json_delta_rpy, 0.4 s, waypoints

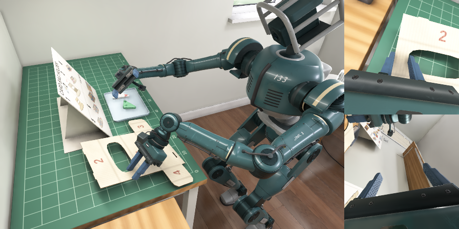R 609 -215 229, 27 92 29, -77 2 64, 100. L 683 50 59, 68 7 -73, 9 -100 -1, 33. Base. Camera 818 569 698, -37 -71 -60, -89 45 3

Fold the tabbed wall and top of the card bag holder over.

{"right": {"position": {"x": -0.1, "y": 0.0, "z": -0.1}}, "left": {"position": {"x": -33.7, "y": -8.7, "z": 64.0}, "rotation": {"roll": 1.8, "pitch": -19.8, "yaw": -6.5}, "grip": 0.25}, "base": {"forward": 0.0, "left": -0.1, "turn_left": 0.0}}
